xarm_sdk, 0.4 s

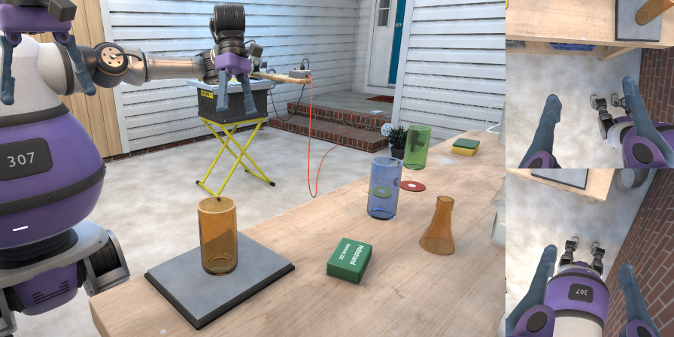R 443 34 1178, 0 0 -100, 0 -100 0, 100. L 413 422 1092, 31 -16 -94, 25 -94 24, 100. Camera 1073 -84 1258, -72 60 -36, 64 76 -2
right.set_servo_cartesian([443.4, 33.5, 1178.3, -179.9, -0.1, 0.0])
right.set_gripper_position(850)
left.set_servo_cartesian([412.7, 422.1, 1091.8, 165.4, -14.6, 18.7])
left.set_gripper_position(850)

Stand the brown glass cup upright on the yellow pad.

right.set_servo_cartesian([443.7, 33.1, 1178.0, -179.9, 0.0, 0.0])
left.set_servo_cartesian([495.0, 363.5, 1042.3, 165.2, -21.8, 15.2])
